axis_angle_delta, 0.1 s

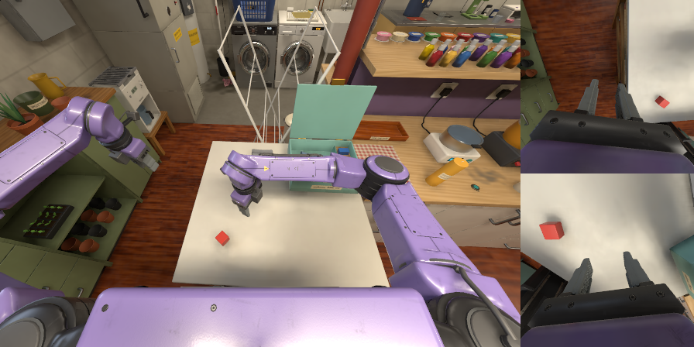R 377 32 134, -2 -8 -100, 86 -51 2, 57. L 479 374 229, 13 -4 -99, -31 -95 -1, 33. Base. Head 0 55. Camera 122 0 686, 57 0 -82, 0 -100 0

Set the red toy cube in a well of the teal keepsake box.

right position: -2.8 3.9 -1.1; rotation: 0.53 -0.10 -0.84 4.7
left position: 0.0 0.0 0.0
base: 0.0 0.0 0.0
head: 0.1 0.0
